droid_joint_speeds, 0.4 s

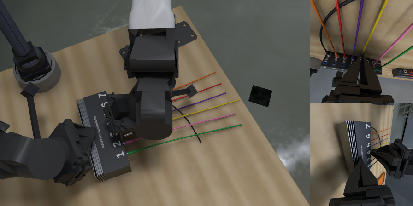R joints 49 7 126 10 63 58, 224 58 58, 1 69 -72, -1 72 69, 0. L joints 28 -8 136 41 62 -66, 253 146 20, -7 -49 -87, 99 -13 -1, 5. Camera 496 88 643, -41 17 -90, 47 88 -4

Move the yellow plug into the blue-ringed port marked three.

[0.00, 0.00, 0.00, 0.00, 0.00, 0.00, 1.00, -0.12, -0.02, -0.04, 0.03, -0.11, -0.14, 1.00]
